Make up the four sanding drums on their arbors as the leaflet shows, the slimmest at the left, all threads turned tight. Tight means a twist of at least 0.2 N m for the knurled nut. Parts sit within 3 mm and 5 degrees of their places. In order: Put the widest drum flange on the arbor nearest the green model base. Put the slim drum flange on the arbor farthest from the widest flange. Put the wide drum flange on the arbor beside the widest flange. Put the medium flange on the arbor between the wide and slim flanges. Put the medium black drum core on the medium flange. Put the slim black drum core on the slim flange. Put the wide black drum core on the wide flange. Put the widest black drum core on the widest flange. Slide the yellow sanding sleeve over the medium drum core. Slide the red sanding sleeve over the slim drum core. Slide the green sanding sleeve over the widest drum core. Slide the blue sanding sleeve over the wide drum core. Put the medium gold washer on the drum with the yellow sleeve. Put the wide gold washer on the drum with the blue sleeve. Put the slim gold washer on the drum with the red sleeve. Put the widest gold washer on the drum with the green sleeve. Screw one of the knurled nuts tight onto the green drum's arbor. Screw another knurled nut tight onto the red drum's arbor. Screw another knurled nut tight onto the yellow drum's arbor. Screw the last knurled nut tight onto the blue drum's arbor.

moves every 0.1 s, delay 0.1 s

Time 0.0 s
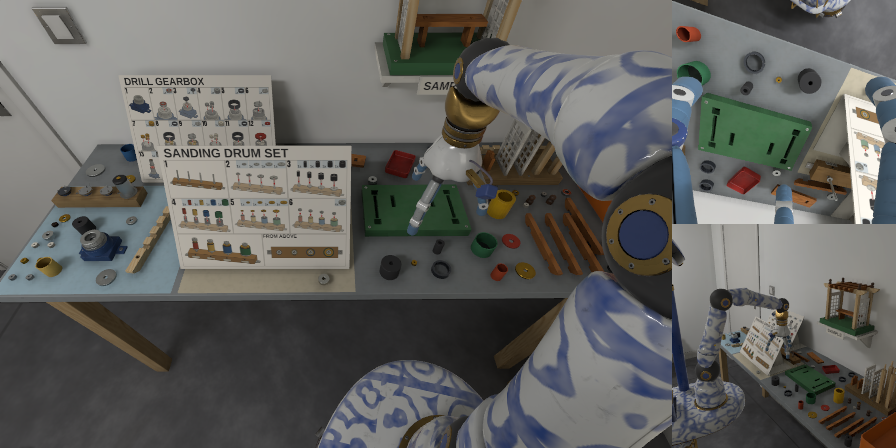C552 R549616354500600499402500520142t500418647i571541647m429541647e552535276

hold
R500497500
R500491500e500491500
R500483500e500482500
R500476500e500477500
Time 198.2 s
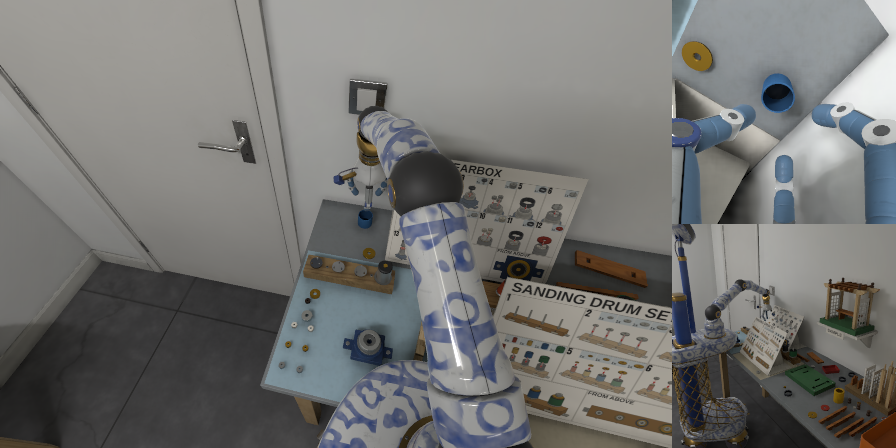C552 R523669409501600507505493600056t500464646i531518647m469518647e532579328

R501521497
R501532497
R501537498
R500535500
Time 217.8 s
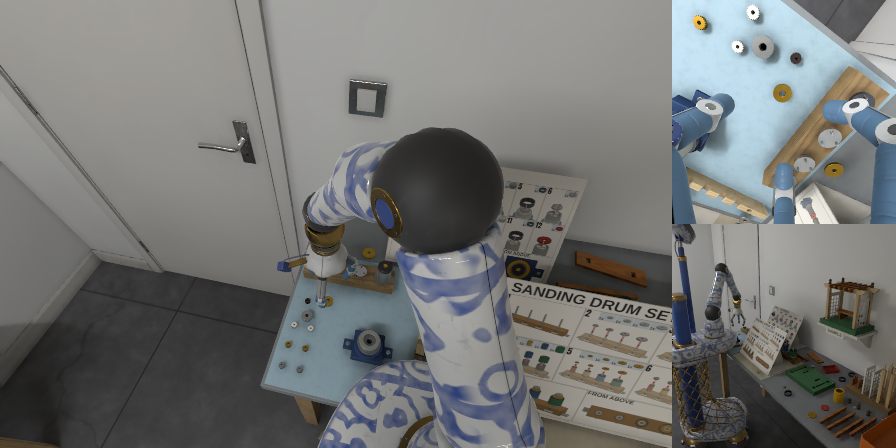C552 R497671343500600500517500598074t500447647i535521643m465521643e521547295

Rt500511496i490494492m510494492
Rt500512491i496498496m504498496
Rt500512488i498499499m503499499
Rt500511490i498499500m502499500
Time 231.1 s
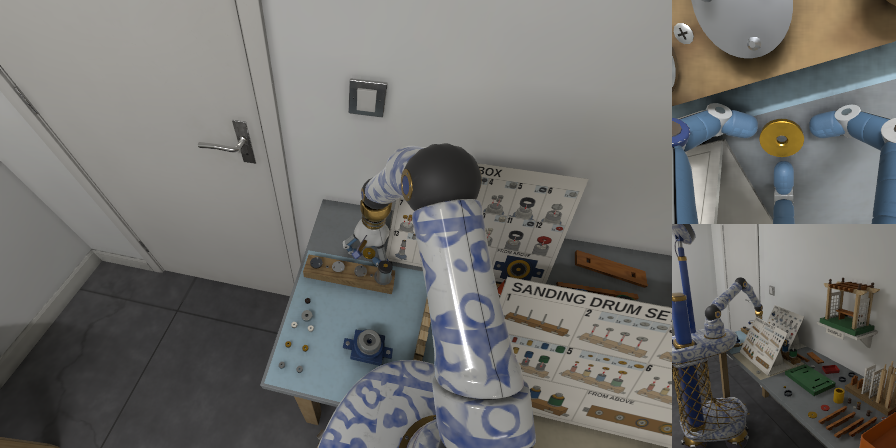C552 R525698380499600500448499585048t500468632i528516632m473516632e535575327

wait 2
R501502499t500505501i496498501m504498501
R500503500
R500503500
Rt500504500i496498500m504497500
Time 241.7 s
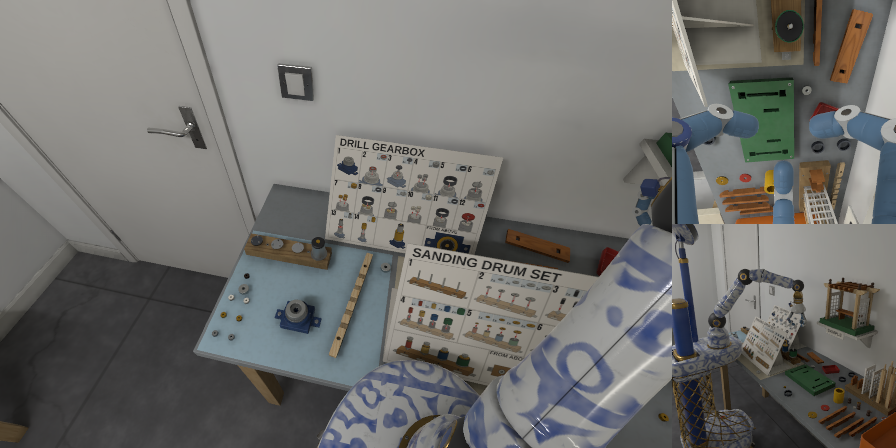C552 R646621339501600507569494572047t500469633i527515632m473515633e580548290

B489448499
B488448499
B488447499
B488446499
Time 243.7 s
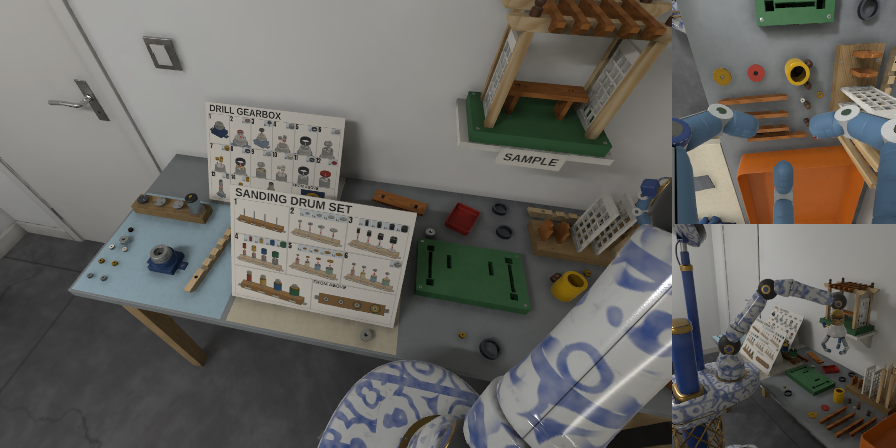C552 R646621339501600507569494572047t500469633i527515632m473515633e579548290

B495480500
B496482500
B497487499
B498491499
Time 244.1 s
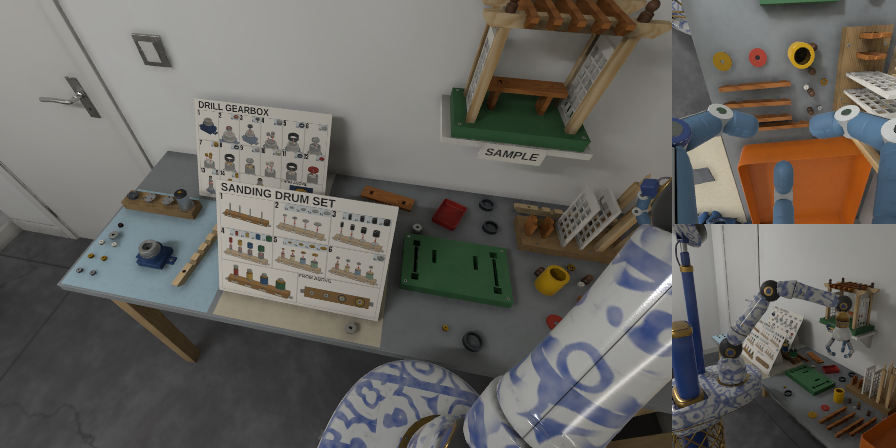C552 R646621339501600507569494572047t500469633i527515632m473515633e578548291

B499495500
hold
hold
hold
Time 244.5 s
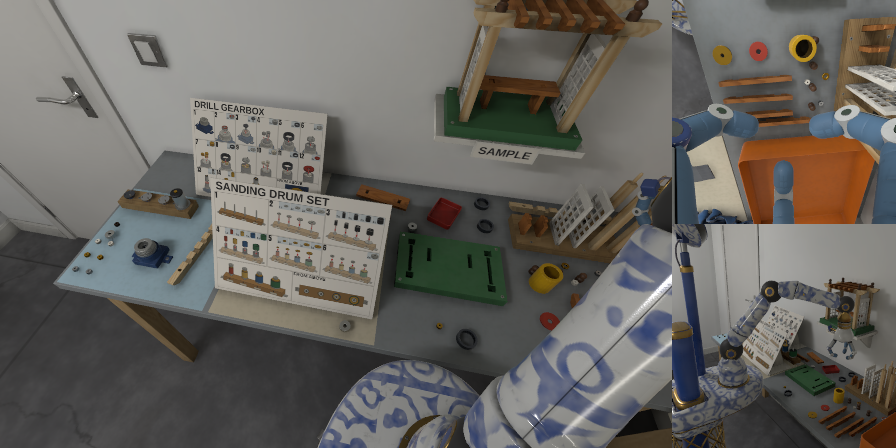C552 R646621339501600507569494572047t500469633i527515632m473515633e578548291

hold
hold
R500500500
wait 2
R502510505t500503500i497499500m503499500
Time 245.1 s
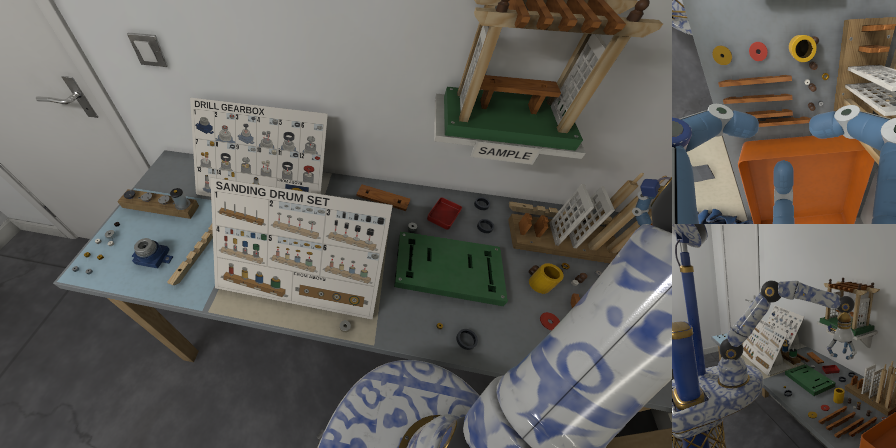C552 R646621339501600507569494572047t500469633i527515632m473515633e578548291

R504522512501499500500t500501500i497499499m503499499
R506534519502498499500t500505498i491495496m509495496
R507541522502497499500t500502500i499499500m501499500
R508546524503497499500
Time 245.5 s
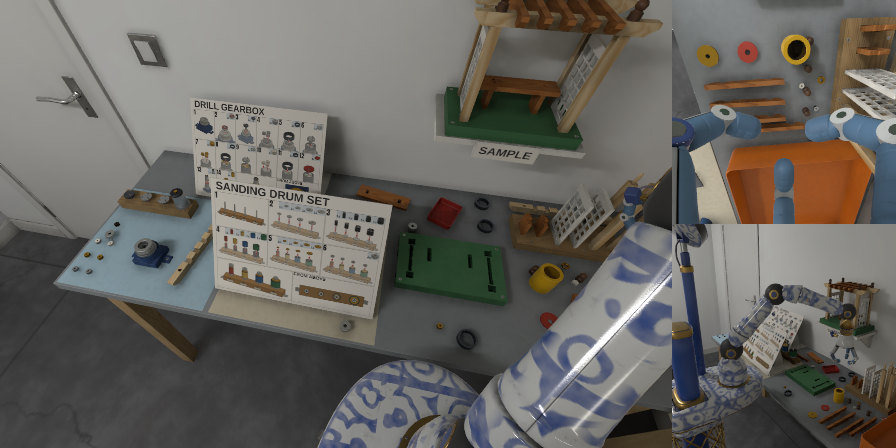C552 R648634346501600508568493573036t500473632i521512630m479512631e582553296

R509548525503497499500
R509548525503497499500
R509547525503497498500
R509546525503497498500
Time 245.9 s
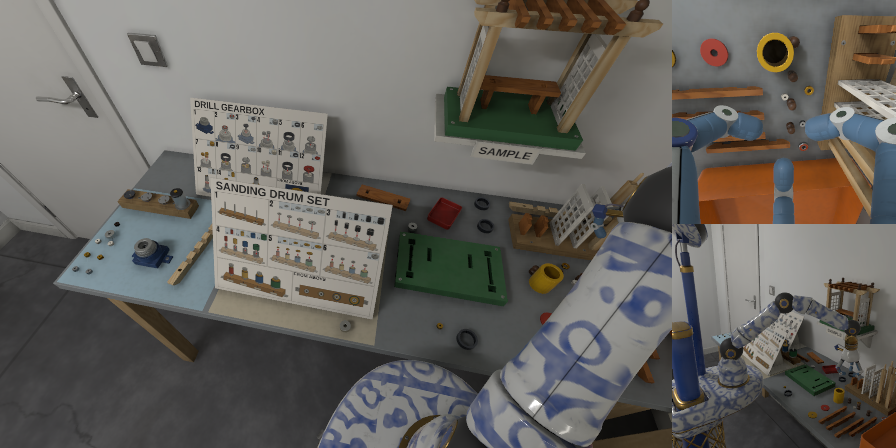C552 R652654356502599512564490576040t500472633i524514632m476514632e589564304

R508544524503498498500
R506536520503498499500
R505526514503498499500
R503513507
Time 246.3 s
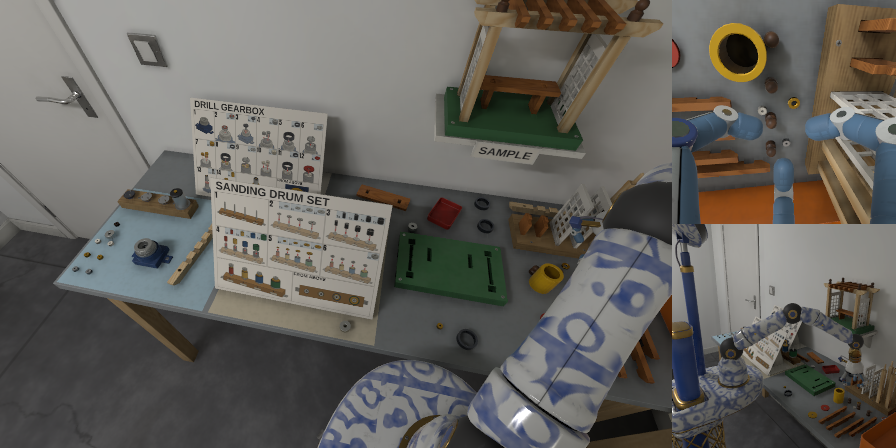C552 R655670364502599515562487578040t500472633i524514632m476514632e594575309

hold
hold
hold
R500500500t500503502i499500503m501500502
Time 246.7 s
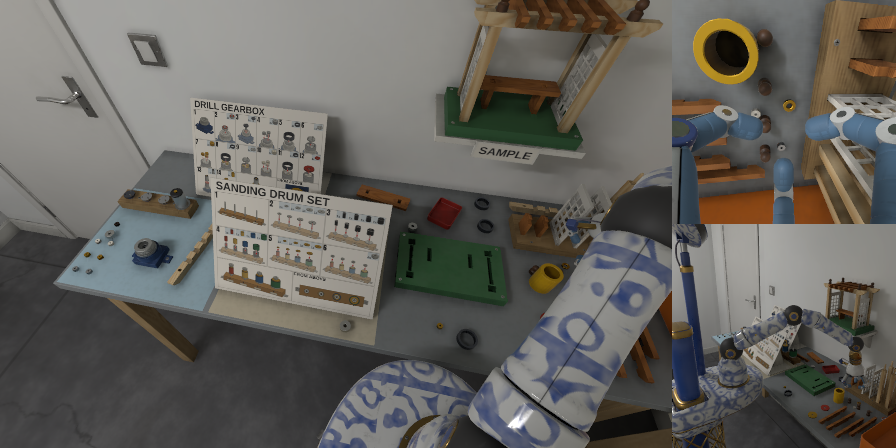C552 R655671365503599516562486578040t500472633i524514632m476514632e595576309

Rt500518506i497500511m503499510
Rt500536507i492499518m506496518
Rt500549500i491499519m506496519
Rt500543491i491498511m507495512
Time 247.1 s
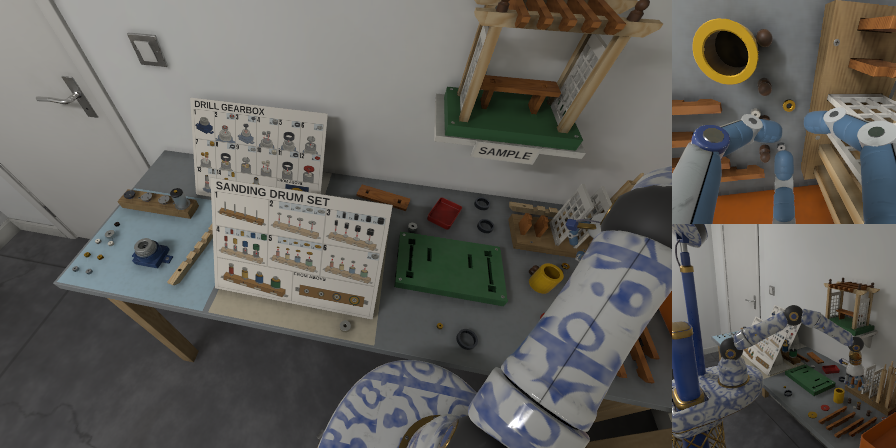C552 R655671365503599516562486578023t500506642i521515651m477513651e595576309

Ri492497504m507496504
Rt500510494i495498500
Rt500504497i495498500m504497500
Rt500503498i498499500
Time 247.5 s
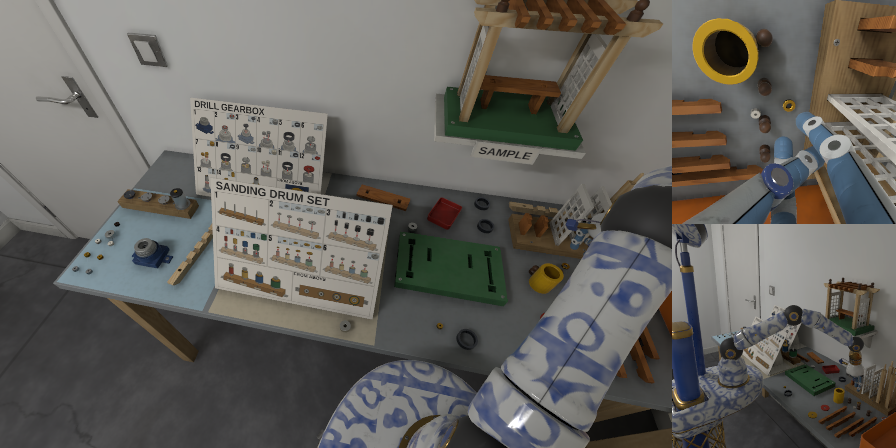C552 R655671365503599516562486578030t500531632i514513655m484509655e595576309

R501504501m501499500
R502512504
R503521507
R504527508
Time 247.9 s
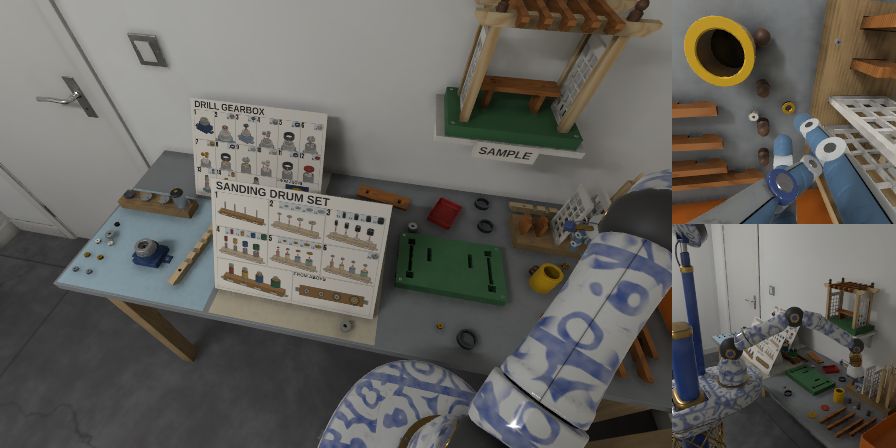C552 R656676367503599515562486578030t500534630i513512655m485508655e596580311

R504530509
R503530509
R501526507
R500520504
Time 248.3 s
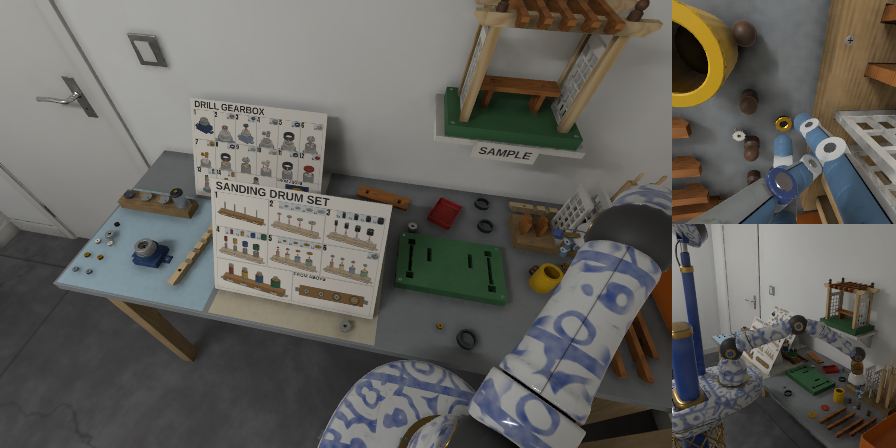C552 R657688370503599515562486578030t500534630i513512655m485508655e599590314

R500514502
R500510501
R500506501
Rm500500501
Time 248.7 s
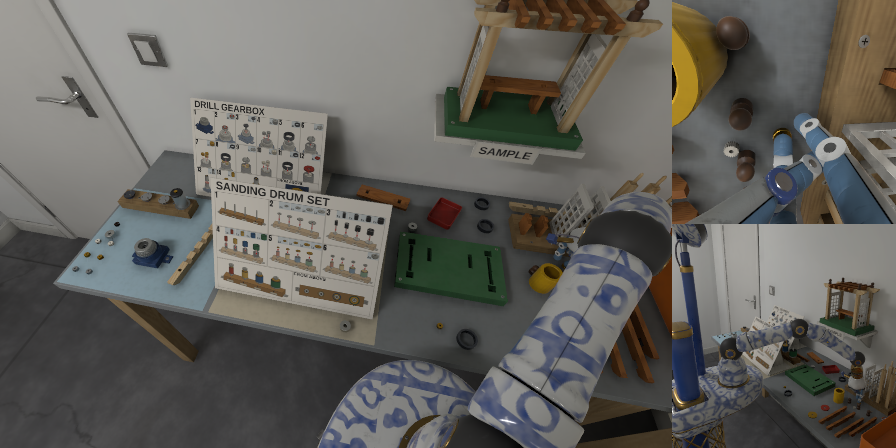C552 R657691371503599516562485577029t500534630i513512655m486507655e600593315

hold
Rm498501501
Rm501499499
R498505498m497502500
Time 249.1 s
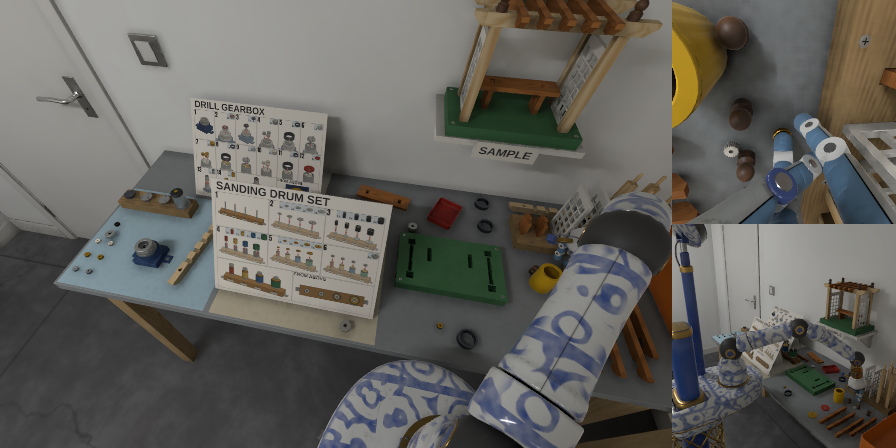C552 R657692371504599516562485577028t500534630i513512655m488506655e599592315

R495504494m496503500
R493503491m493503501
R492502488m491501501
R493502488m490500501
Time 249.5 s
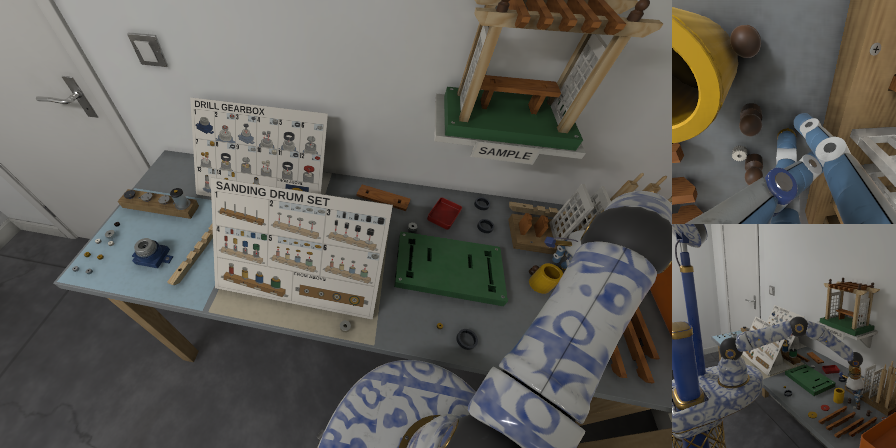C552 R655692368504599516561485577027t500534630i513512655m491509655e599588314

R495501491m490500500
R496499494m489499500
R498496497m489498500
R499489499m493498499
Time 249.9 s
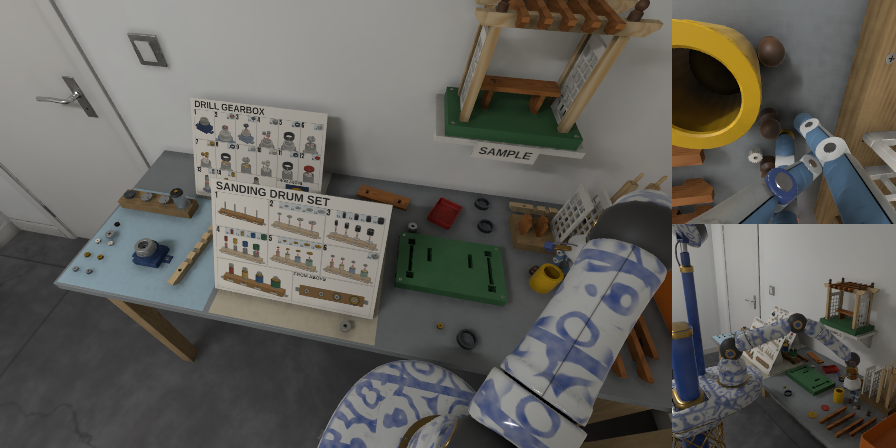C552 R653691365503599516562485577031t500534630i513512655m482508655e598585313

R500480499m500499500
R499472498m504500500
R498467496m506500500
R497467494
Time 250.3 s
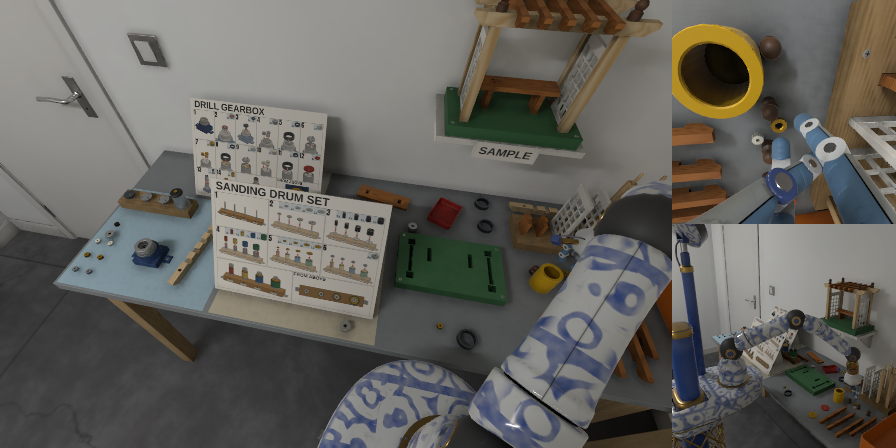C552 R653681364503599516561486578031t500534630i513512655m483507655e595579310

R498471493m503500500
R499481494m500500501
R500491497m499501501
hold
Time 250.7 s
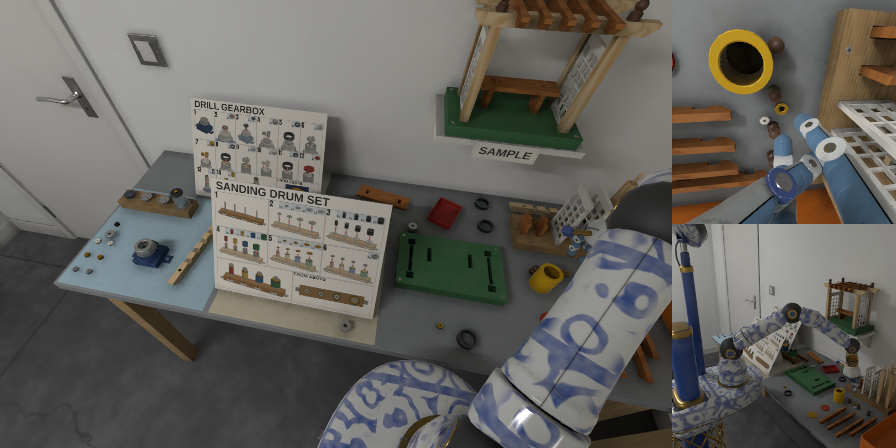C552 R652672362503599516562486578030t500534630i513512655m485508655e594573308

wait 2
Rt500495505i503502501m497502501
Rt500470519i518509502m483510502
Rt500439526i536518500m464522499
Rt500412518i545521495m455527493
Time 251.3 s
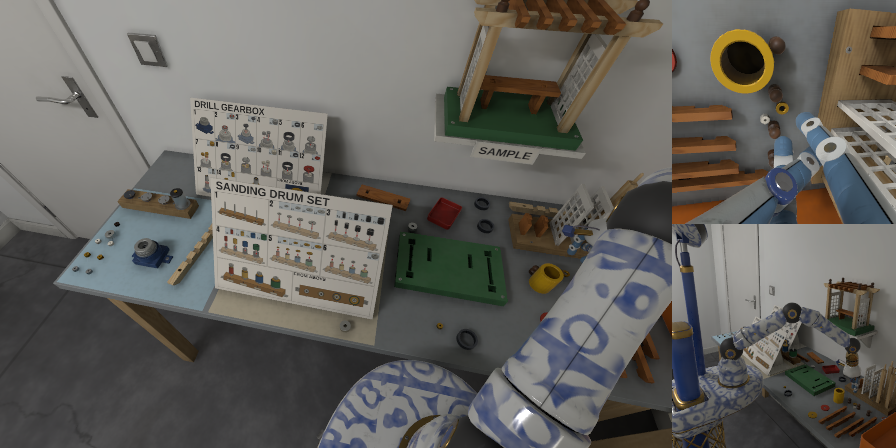C552 R652672362503599516562486578033t500518642i522517657m476513657e594573308

Rt500415500i539519491m460524489
Rt500439491i528514490m474515490
Rt500471491
Rt500488494
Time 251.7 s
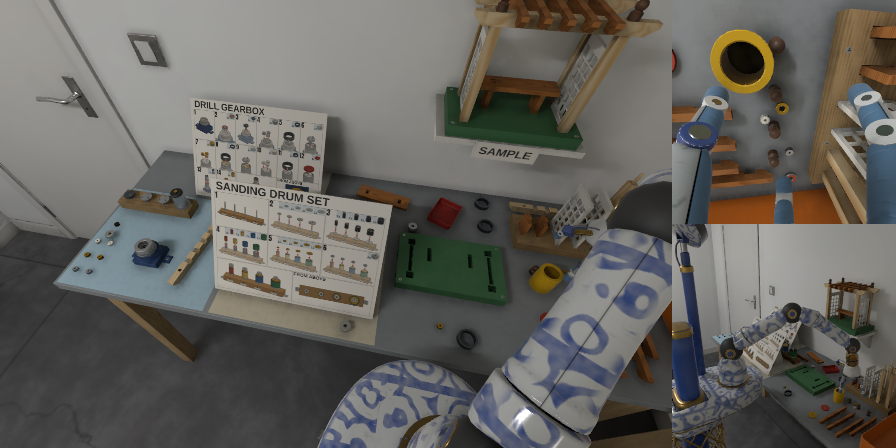C552 R652672362503599516562486578137t500425650i566538649m432539648e594573308

hold
R502500501498497499500t500504499i496498500m505497500
R505499502496491499500t500511500i491495500m510494500
R509498504493484499500t500514500i490494500m510494500
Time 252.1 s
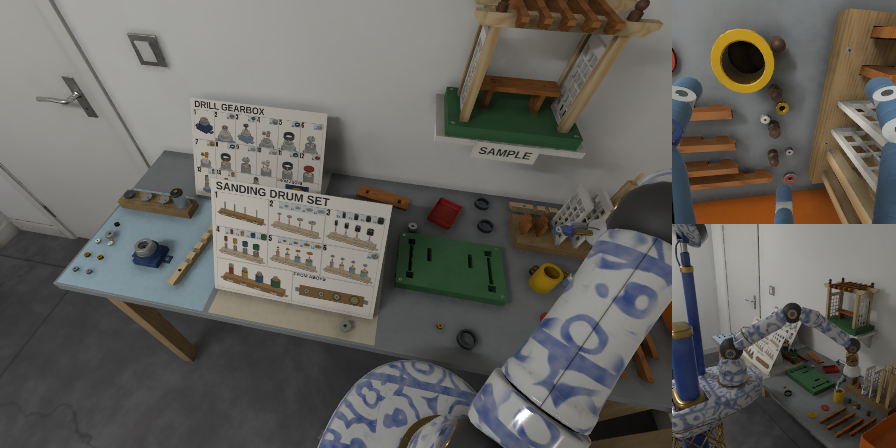C552 R653672362503599514559487580141t500421647i568539647m433539647e594574309

R513498505491477500500t500510500i491495500m509494500
R513499506491477500500t500506500i491495500m510494500
R511499505493481500500t500504500i491495500m510494500
R507499503495488500500t500504500i491495500m510495500
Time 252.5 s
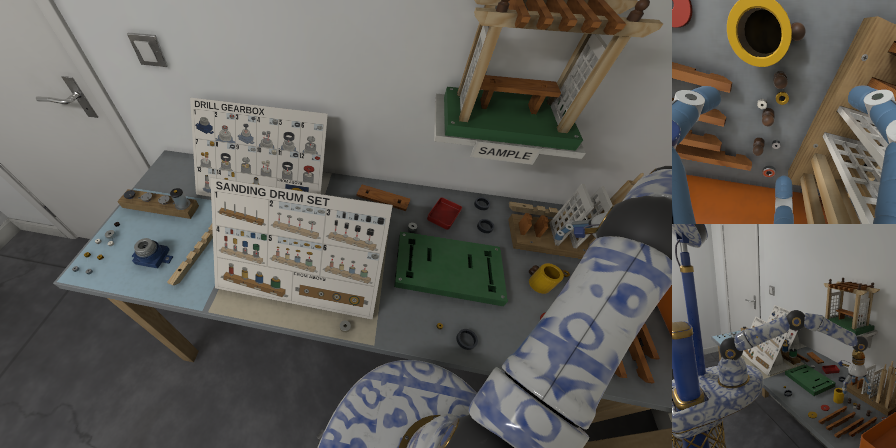C552 R658671364501600503532497595113t500434647i556532647m445531647e599586312

Rt500506500i491495500m510494500
Rt500508500i491495500m510494500
R500500499500500500500t500509500i491494500m510494499
Rt500509500i491494498m510494494
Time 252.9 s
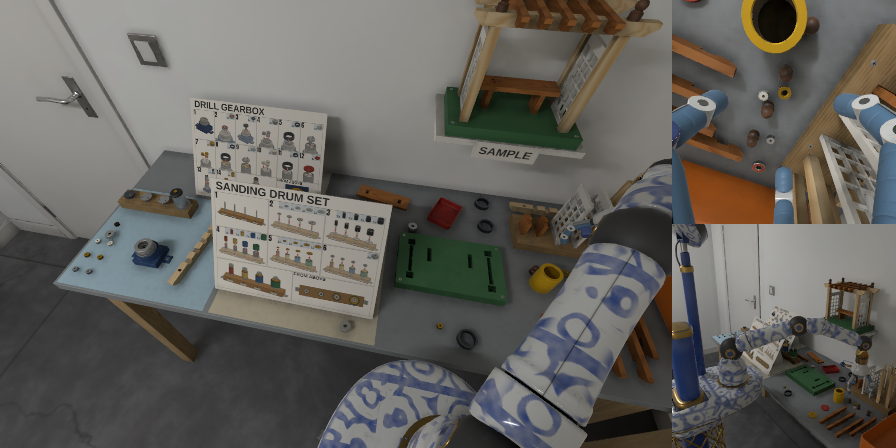C552 R659671364500600500525500597090t500442647i545526647m457524647e600588312

Rt500508500i490494494m510494490
Rt500508500i489494490m511494488
Rt500509497i489494488m510494491
Rt500511492i491495491m510495495
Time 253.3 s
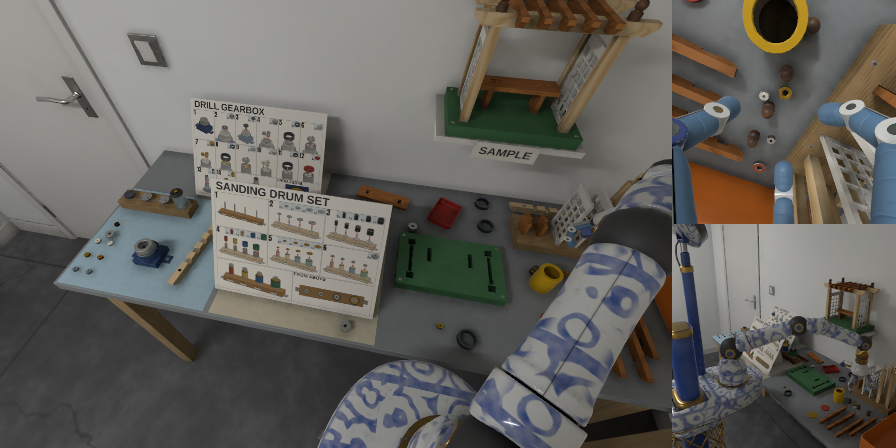C552 R659671364500600500525500597062t500453647i532518639m471516636e600588312

Rt500512488i491495495m507496498
Rt500512489
Rt500510493
Rt500508497
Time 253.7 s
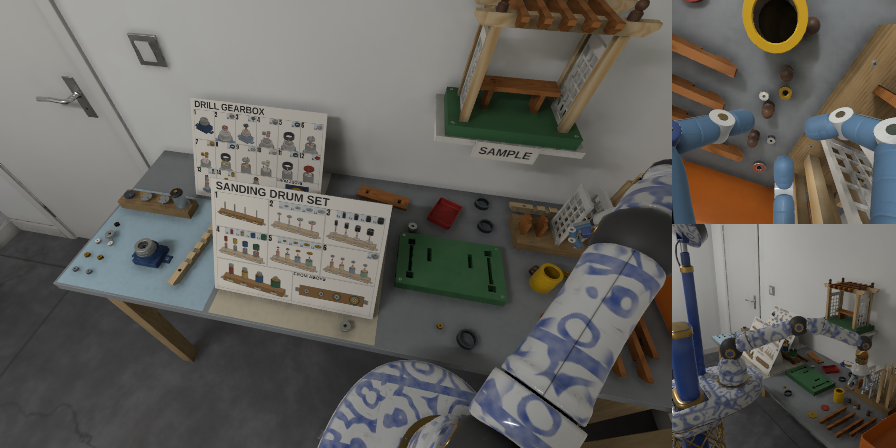C552 R659671364500600500525500597038t500468634i522513633m479512632e600588312

Rt500506499i499499500
Rt500500502m501499500
Rt500497501i493496496m507496496
R500504500t500502499i499500500m500500501
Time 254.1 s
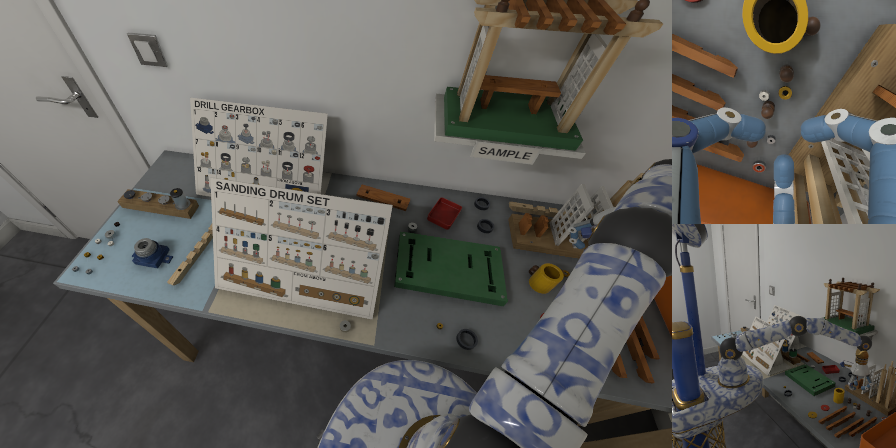C552 R659671364500600500525500597033t500474634i521512632m480511632e600588312

R499517501t500504499i501501501m499501501
R499531501501500501500t500504499
R499543501
R500546500
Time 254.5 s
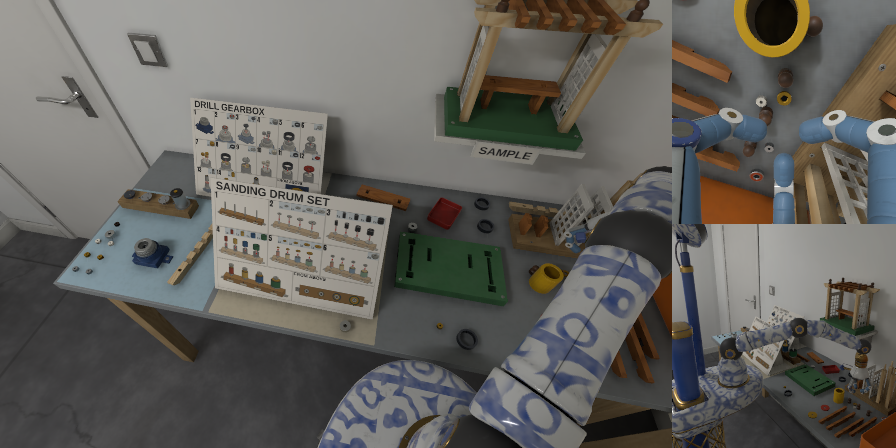C552 R659680364499600500525500597030t500476633i520512633m481511632e601594313

R500541501
R500532500
R499521500
R499513500
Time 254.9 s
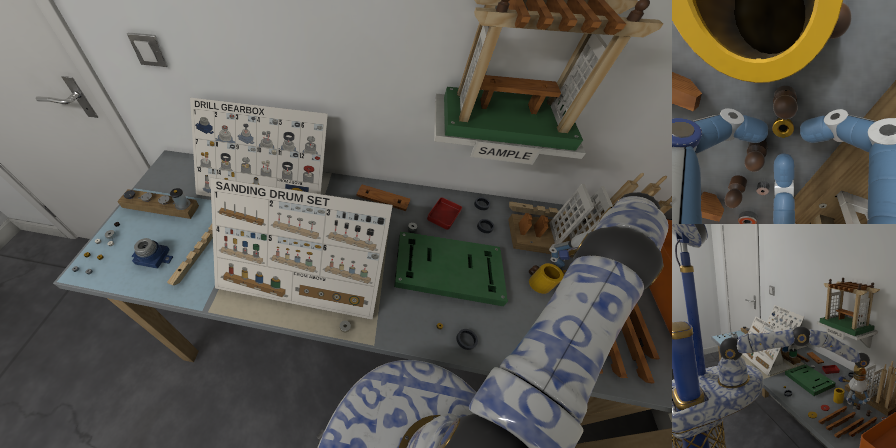C552 R659696364499600500525500597031t500477632i520512633m480512633e603603315

hold
hold
R500502500t500502500i499499500m501499500
Rt500505500i496498500m504498500
R500503500
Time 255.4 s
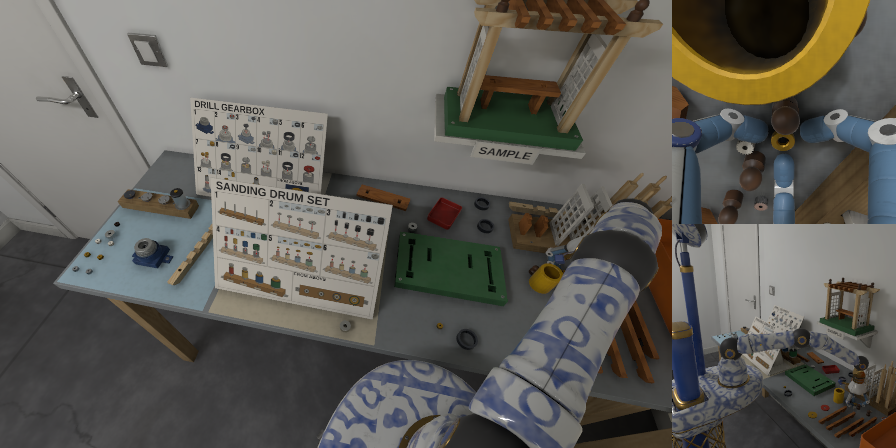C552 R659698365500600501525499597029t500478632i520511632m481511632e603604315

Rt500504501i496498501m504498501
Rt500503501i496498501m504498501
Ri496498501m504498501
Rt500503500i496498500m504498500
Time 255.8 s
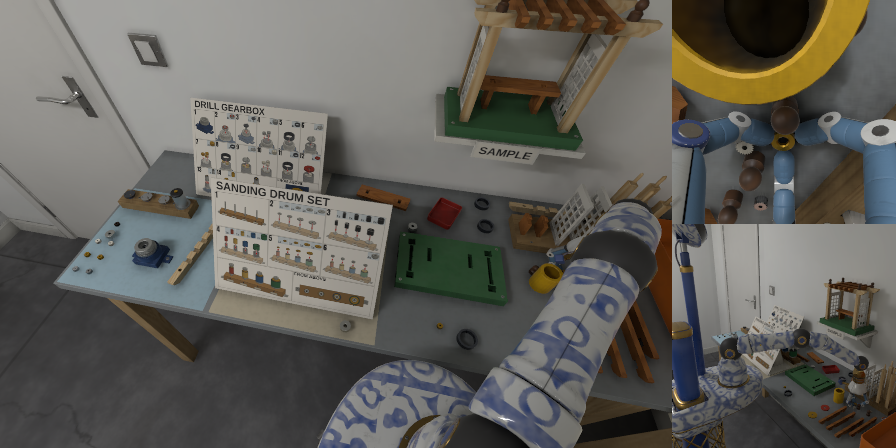C552 R659698365500600501525499597018t500483632i515509632m486509632e603604315

Rt500503500i498499500m500500501
R500502499t500500499i498499499m502499499
R500498499t500502498i496497497m504497497
R500493500
R500481500i496497498m505497498
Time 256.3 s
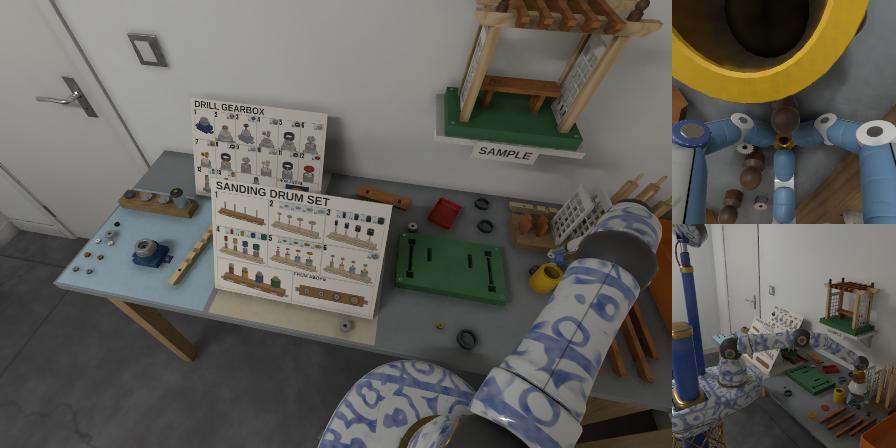C552 R659698365499600501525500597014t500484632i513508632m487507632e603603315

R499470500i496498498m504498498
R498458500500499500500
R496448500
R485447502499498500500e482463500
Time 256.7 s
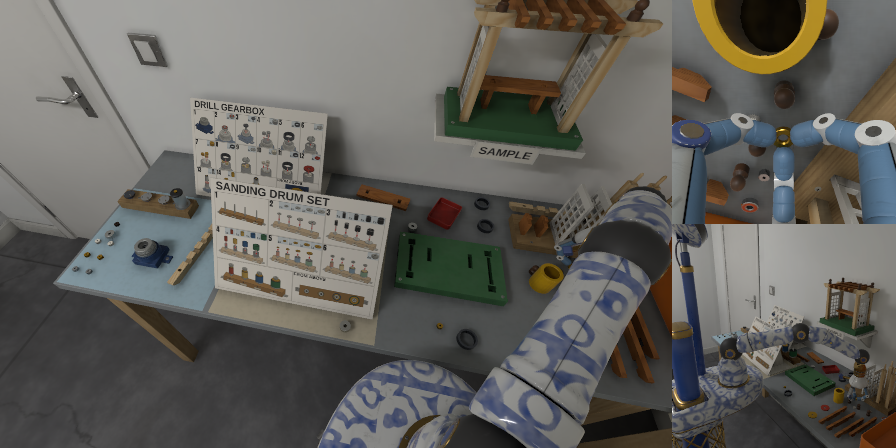C552 R658684365500600501524499597014t500484632i513507632m488507632e601592313

R473452505499497500500
R461462509499497500500
R454470510499497500500
R449478511500497501500
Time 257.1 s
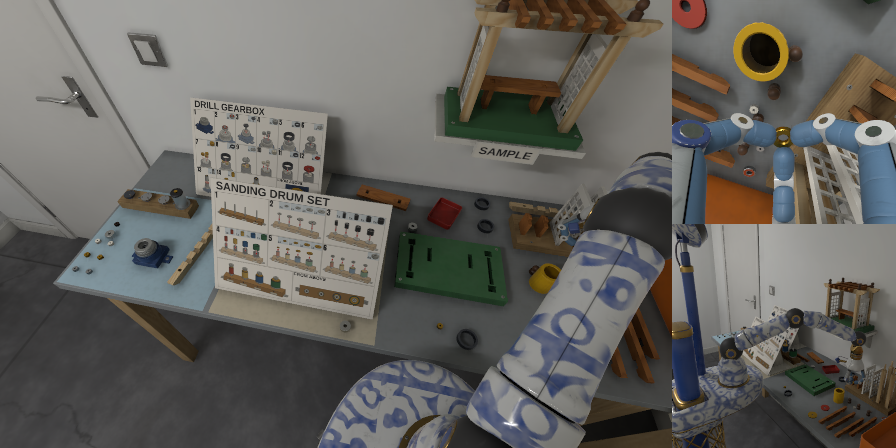C552 R646665367501600501520499598014t500484632i513507632m488507632e588574313

R446484511500497501500
R444486512499496501500
R445487512499496501500
R446488512500497501500
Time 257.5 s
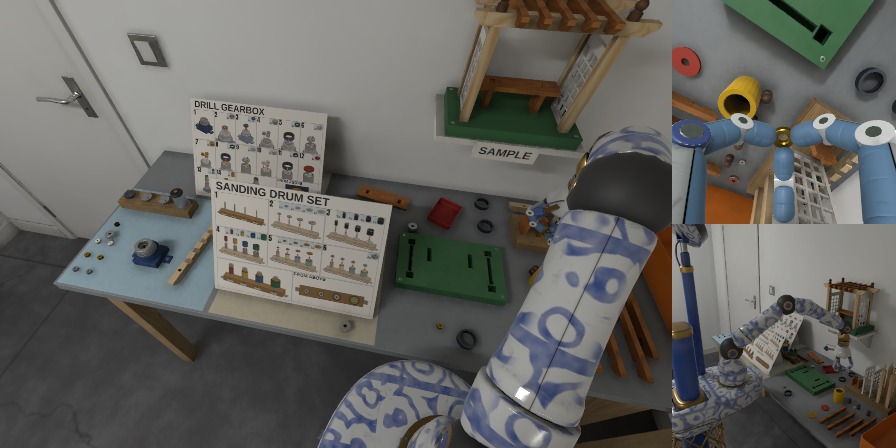C552 R623658372500600501515499599014t500484632i513507632m488507632e575563312

R445488512500497500500
R444488512500497500500
R444488511499497501500
R446488511499497501500
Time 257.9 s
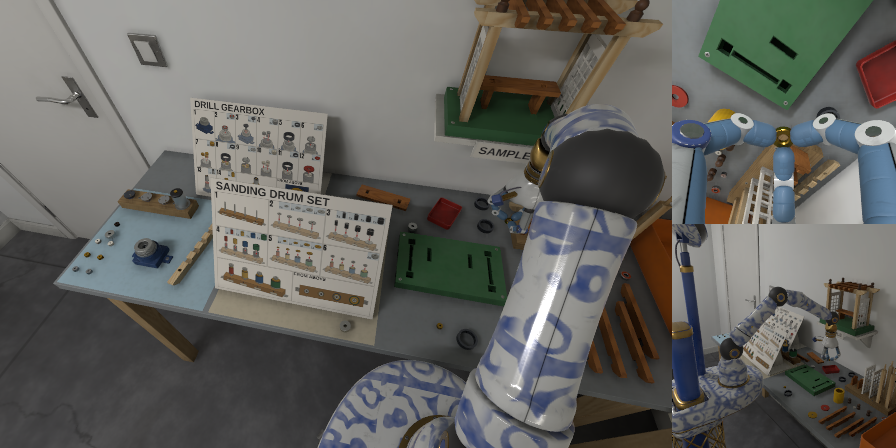C552 R600653376500600501511499599014t500484632i513507632m488507632e564557310

R445487512500497501500
R445488512500497501500
R445488511500497500500
R445488512500497500500
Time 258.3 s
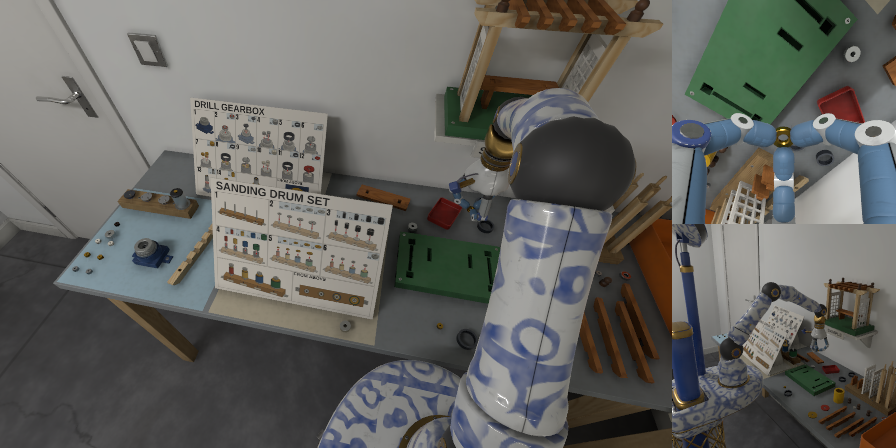C552 R577648381500600500506500600014t500484632i513507632m488507632e553553309

R446489512500497501500
R446493516500496501500
R448499520500496500500
R452508526500497500500
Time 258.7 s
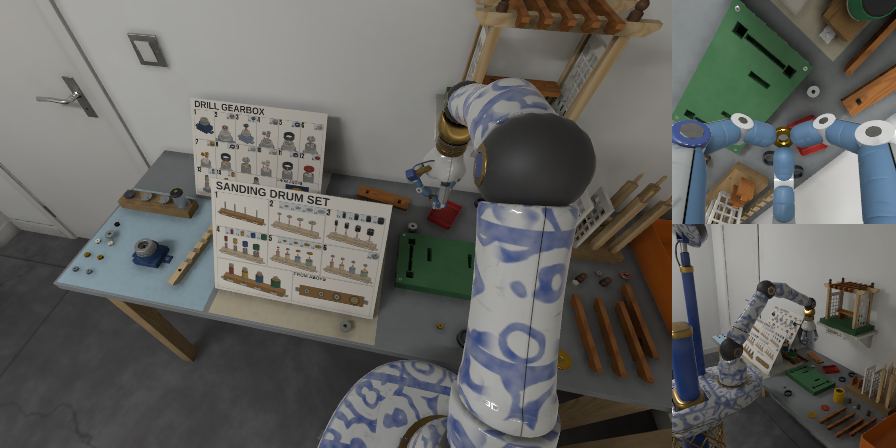C552 R554645387500600500501500600014t500484632i513507632m488507632e544555312

R460516530500497501500
R472518527
R482516521500498500500
R492509511501499500500
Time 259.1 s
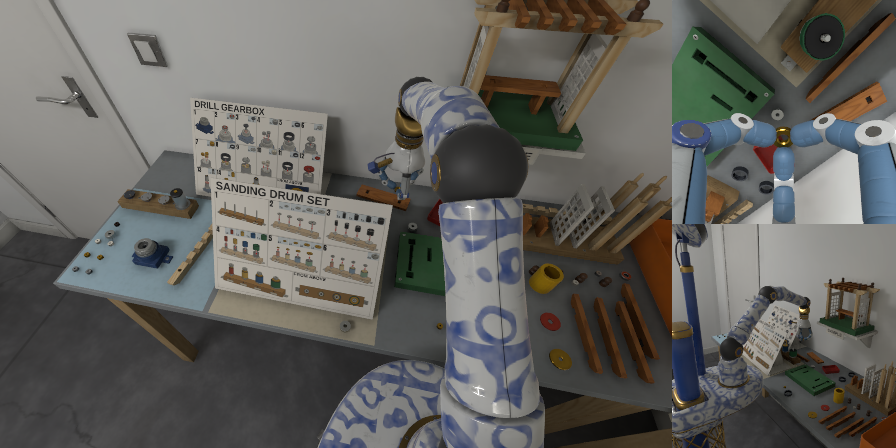C552 R539650398500600499498501600014t500484632i513507632m488507632e540566321

hold
hold
hold
R500500501
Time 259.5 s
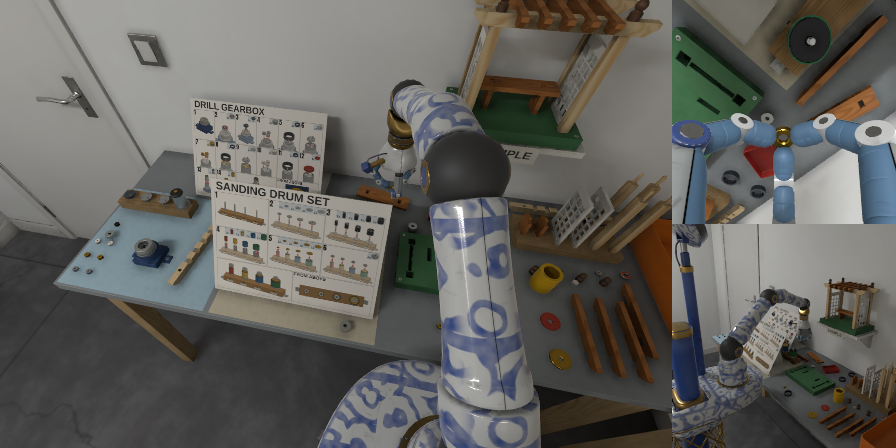C552 R537652400500600500497500600014t500484632i513507632m488507632e539567322

B500502500
B501509500
B502519500
B503530500
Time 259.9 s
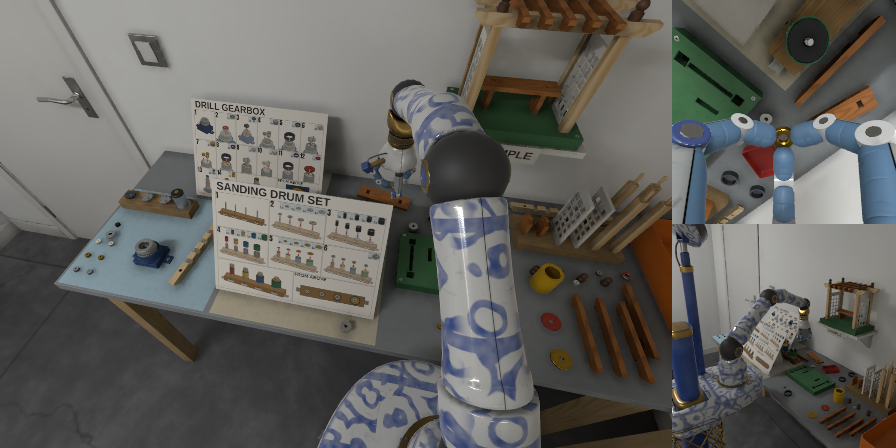C552 R537652400499600500497500600014t500484632i513507632m488507632e537567322

B504538500
Rt500502499i496497497m504497497 B505544499
B505548499
B506552499
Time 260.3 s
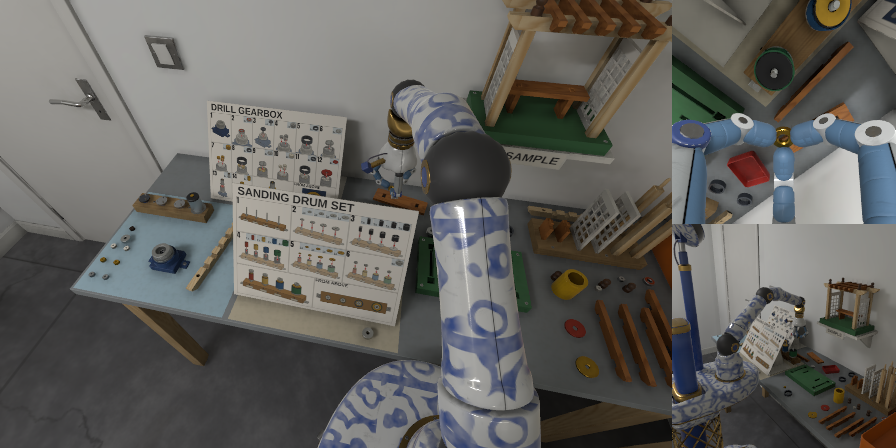C552 R537652400500600500497500600014t500484632i513507632m488507632e537567322

B506553500
B505551500
B505546500
B504540500
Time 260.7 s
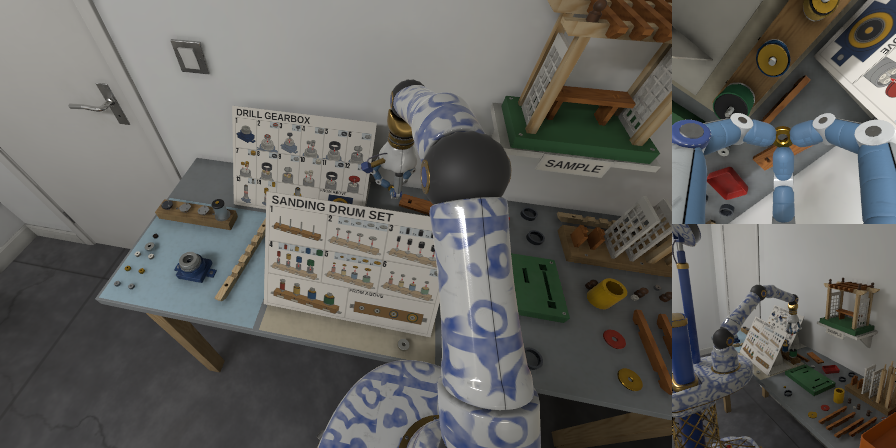C552 R537652400500600500497500600014t500484632i513507632m488507632e537567322

B503531500
B503523499
B502512500
hold
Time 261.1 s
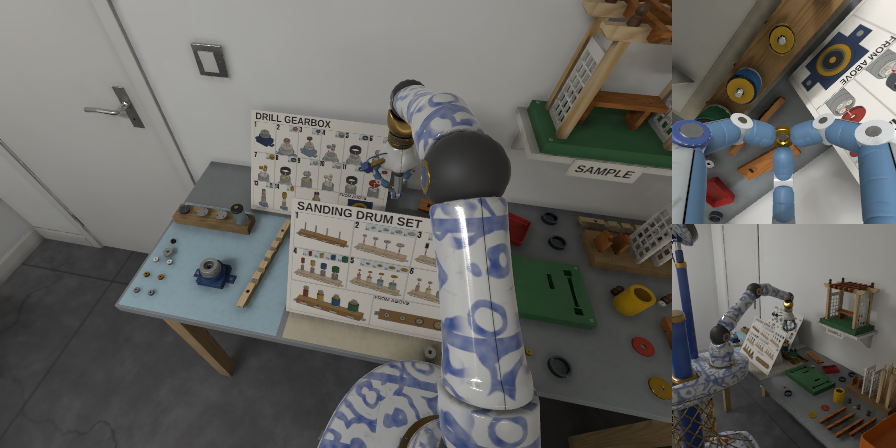C552 R538652400500600500497500600014t500484632i513507632m488507632e540567322

hold
hold
hold
hold
